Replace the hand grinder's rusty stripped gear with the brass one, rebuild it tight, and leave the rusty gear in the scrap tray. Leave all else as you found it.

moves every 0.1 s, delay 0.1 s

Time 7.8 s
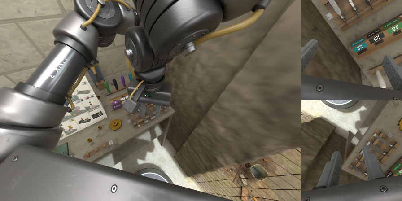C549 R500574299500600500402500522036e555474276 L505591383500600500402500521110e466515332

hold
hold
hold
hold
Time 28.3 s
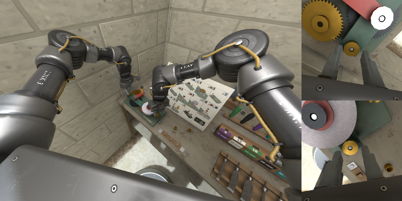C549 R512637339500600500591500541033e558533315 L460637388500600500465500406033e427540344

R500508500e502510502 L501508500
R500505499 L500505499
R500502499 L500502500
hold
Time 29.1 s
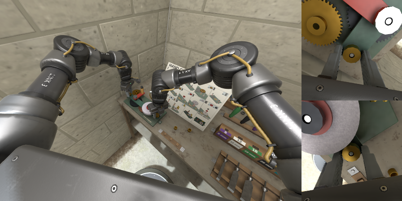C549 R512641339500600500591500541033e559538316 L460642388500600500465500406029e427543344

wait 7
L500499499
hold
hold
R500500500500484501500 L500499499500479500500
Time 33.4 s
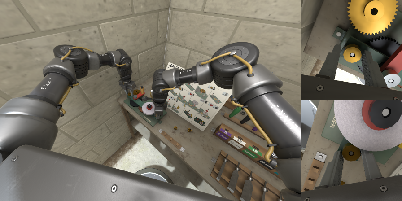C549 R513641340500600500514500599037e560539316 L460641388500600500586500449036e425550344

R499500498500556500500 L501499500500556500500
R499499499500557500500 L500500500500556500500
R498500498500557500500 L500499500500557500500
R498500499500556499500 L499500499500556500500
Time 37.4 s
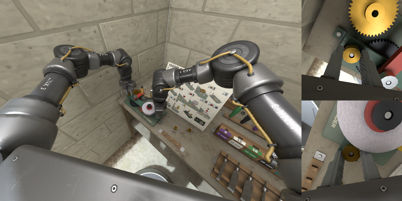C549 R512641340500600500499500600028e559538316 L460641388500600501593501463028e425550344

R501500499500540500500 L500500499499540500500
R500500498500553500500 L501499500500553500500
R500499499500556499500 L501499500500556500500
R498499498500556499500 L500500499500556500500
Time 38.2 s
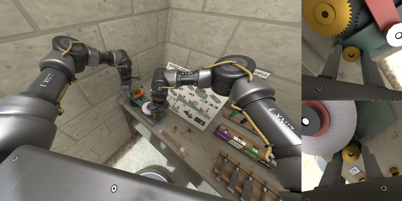C549 R512641339500600500596500528033e564547317 L460641388500600500489500401033e427543344

R499500499500515500467 L500499500500515500467
R500500500500485499500 L500500500500485499500
R502500500500460500500 L500501500500460500500
R502500501500446500500 L499501499500446500500
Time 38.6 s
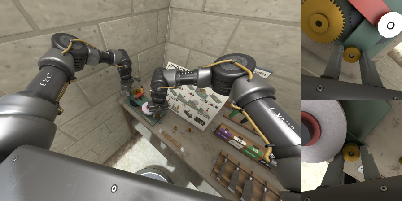C549 R512640339500600500598500520028e563546317 L460640388500600501481501402028e427541344

R502500501500443500500e493481498 L499501499500443500500
R502500502500443500500 L500501499500442500500
R502500502500444500500 L500501499500442500500
R501500502500444500500 L500500499500442500500
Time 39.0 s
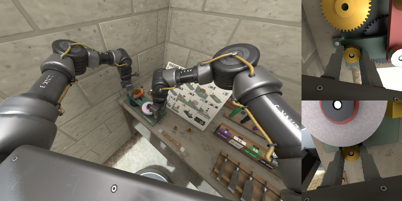C549 R512640340500600500556500583028e561540316 L460640388500600501554501416028e425546344

R501500502500448500500e496494499 L500500499500447500500e498506501
R501500502500463500500 L500501499500462500500
R501500501500485500510 L500501498500484500510
R500500500500516500505 L500501498500515500505
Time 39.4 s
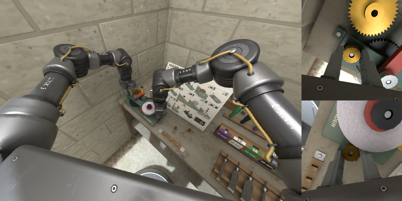C549 R512641340500600500499500600028e559537316 L460641388499600501592501462028e425549344

R500500499500541500500 L500501498499540500500
R500500498500555500500 L500499501500554500500
R500500498500558500500 L500499500500557500500
R499500498500557500500 L500499500500557500500
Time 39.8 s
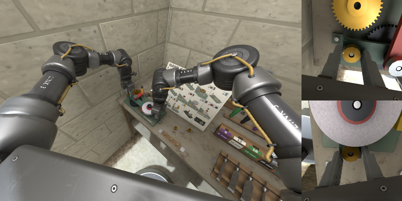C549 R512641340500600500551500586033e561541316 L460641388500600500560500420033e425547344

R498499498500557500500 L500500500500557500500
R497500498500557499500 L500500500500557500500
R498500499500554499500e500506501 L500500500500554500500
R498500500500535500500 L500499500500535500500
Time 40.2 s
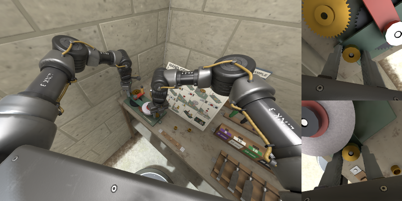C549 R512641339500600500597500525033e563547317 L460641388500600500486500401033e427543344

R499500500500515500500 L500499500500515500500e499500500
R500500499
hold
hold
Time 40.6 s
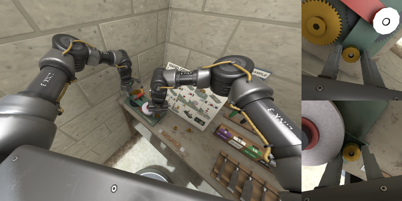C549 R511641339500600500600500503033e563548317 L460641388500600500465500406033e427542344

R500500500
R500500500500496500467 L500500500500497500467
R501500500500479500500 L500500500500479500500
R501500500500459500500e496485499 L500500500500459500500
R502499500500447500500 L500500499500446500500
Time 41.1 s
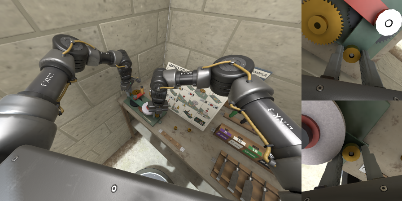C549 R512641339500600500599500513029e562547317 L460641388500600500474500403028e427543344

R502499501500444500500 L500500499500444500500
R502499501500444500500 L500500499500444500500
R502499501500444501500 L500500499500444500500
R502499502500443501500e497491499 L500500499500444500500
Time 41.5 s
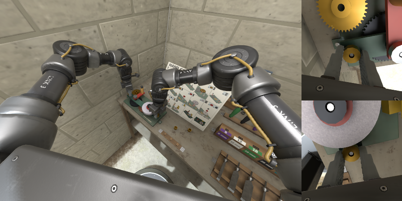C549 R512641339500600500564500577026e560540316 L460641388500600500546500411028e425547344

R501499502500446500500 L500500499500447500500e498503501
R501499501500464500500 L500500499500464500500
R501499501500485500510 L500500499500485500510
R501499500500515500507 L500500499500515500505
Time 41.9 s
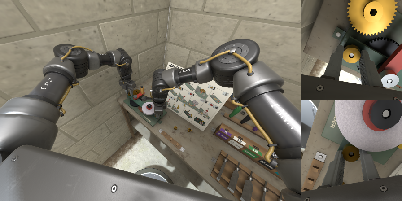C549 R512641340500600500501500600026e558537316 L460640388500600500592500460028e425549344

R500499499500540500500 L500500499500540500500
R500499498500554500500 L500499499500554500500
R499500497500556500500 L500499499500556500500
R499500498500556500500 L500500500500556500500
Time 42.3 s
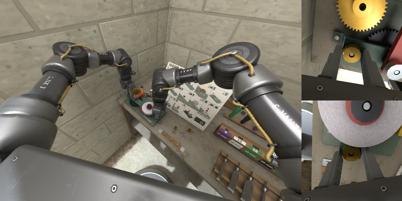C549 R512640340500600500541500591033e560540316 L460640388500600500569500427033e425547344

R498501499500557500500 L500500500500556500500
R498501499500557500500 L500500500500557500500
R499500499500553499500e501510501 L501500500500554500500
R499500499500537499500 L501500500500537500500e502496500
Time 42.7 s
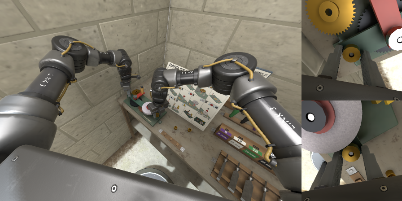C549 R512640339500600500593500537033e563546317 L460640388500600500499500400033e427543344

R499500499500515500467e498494500 L500499500500515500467
R500501499500484500500 L499500500500484500500
R502499500500460500500 L500499501500460500500
R502499501500446500500 L500500500500446500500
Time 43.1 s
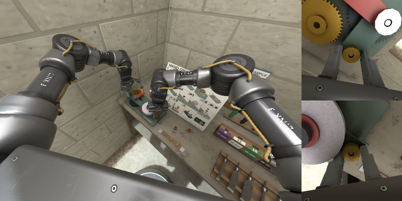C549 R512641339500600500599500513027e562546317 L460641388500600500474500404028e427542344

R502499501500444500500 L500500500500444500500
R502499501500444500500 L500500500500444499500
R501499502500444500500 L500500499500444499500
R501499502500444500500 L500500499500444500500
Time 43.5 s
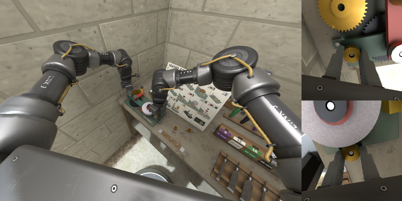C549 R512641339500600500564500577027e560541316 L460641388500600500546500411026e425547344

R501499502500447500500e497493499 L500500499500447500500e498504499
R500499501500463500500 L500500499500463500500
R500499501500485500510 L500500499500485500510
R500499499500515500506 L500500499500515500507
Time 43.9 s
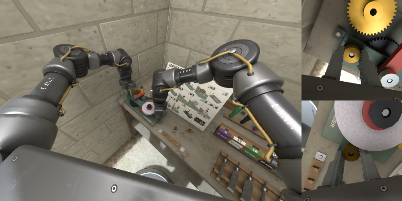C549 R513641340500600500501500600027e559537316 L460641388500600500592500460026e425549344

R500499498500540500500 L500500499500540500500
R500500497500554500500 L500500500500554500500
R500501499500556500500 L501500500500556500500
R499501499500556500500 L501500500500556500500e505486500
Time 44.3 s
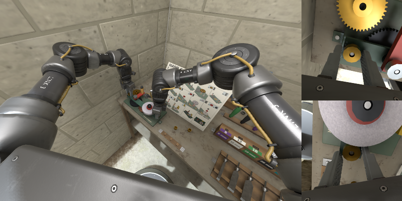C549 R513641340500600500541500591033e561540316 L460641388500600500568500427033e425547344

R498500499500556500500 L500499500500556500500
R498499498500556500500 L499499500500556500500e502493500
R498500498500553500500 L500500500500553500500e499501500
R499500500500537500500e501506500 L500500500500536500500
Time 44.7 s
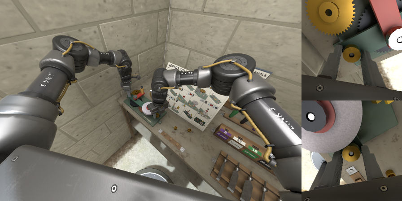C549 R512641339500600500593500537033e563547317 L460641388500600500498500400033e427543344

R499501500500515500467 L500500500500515500467
R501499500500484499500 L500499500500484500500
R501499499500459500500e495484499 L500499500500459500500
R502499500500445500500 L500499499500445500500
